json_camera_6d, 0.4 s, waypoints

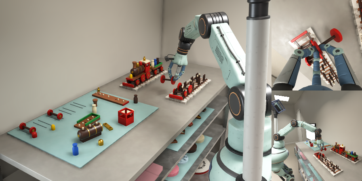R 221 -71 1641, -20 88 42, 7 -42 91, 5, tips 0 -7 147, 15 9 148, -7 3 147. Base. Camera 683, 1 -92 -39
{"arm": {"position": [0.221, -0.071, 1.641], "rotation": [-0.976, -0.214, -0.025, 0.068, -0.416, 0.907], "gripper": 0.005, "thumb": [0.000, -0.007, 0.147], "index": [0.015, 0.009, 0.148], "middle": [-0.007, 0.003, 0.147]}, "base": [0.000, 0.000, 0.000]}

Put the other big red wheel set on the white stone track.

{"arm": {"position": [0.348, -0.089, 1.695], "rotation": [-0.966, -0.252, -0.066, 0.070, -0.496, 0.866], "gripper": 0.000, "thumb": [0.000, -0.003, 0.145], "index": [0.008, 0.005, 0.144], "middle": [-0.002, 0.002, 0.143]}, "base": [0.000, 0.000, 0.000]}
